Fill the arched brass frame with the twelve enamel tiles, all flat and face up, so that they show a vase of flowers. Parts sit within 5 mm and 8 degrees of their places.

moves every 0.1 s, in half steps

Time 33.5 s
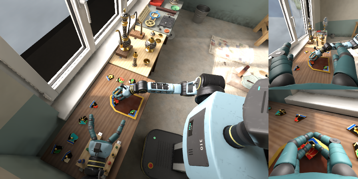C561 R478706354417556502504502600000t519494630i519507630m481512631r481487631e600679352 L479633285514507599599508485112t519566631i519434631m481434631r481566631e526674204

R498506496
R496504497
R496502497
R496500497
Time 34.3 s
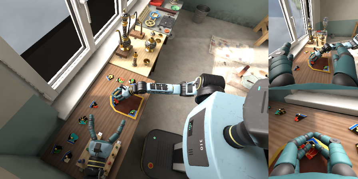C561 R477708354417556502503502600000t519494630i519507630m481512631r481487631e599679351 L479632285514507599599508485112t519566631i519434631m481434631r481566631e526674204

hold
Rt500500499i500498499m500496498r500503498
Rt500493500i500505500m500502499r500498499
Rt500486501i500513501m500509500r500492500
Rt500485501i500515501m500511500r500491500
Rm500510501
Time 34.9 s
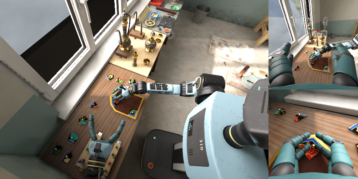C561 R477708354417556502503502600018t519482631i519516631m481517631r481482631e599679351 L479633285514507599599508485112t519566631i519434631m481434631r481566631e526674204

Rm500507500
Rm500505500
Rm500504500
hold
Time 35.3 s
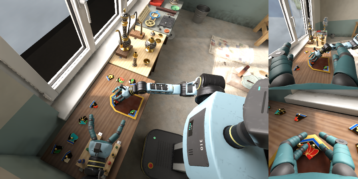C561 R477708354417556502503502600029t519477631i519522631m481525631r481478631e599679351 L479633285514507599599508485112t519566631i519434631m481434631r481566631e526674204

hold
R502490499m500499500
R502476499m500498500
R491458495501498502500
R474440488501494502500m500498500
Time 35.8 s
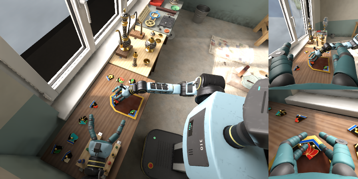C561 R477706354417556502503502600029t519477631i519522631m481524631r481478631e599679351 L479633285514507599599508485112t519566631i519434631m481434631r481566631e526674204

R448440478500486500500e439490526
R416454466500480500500e408486525
R394474457502474499500
R380490450502472499500
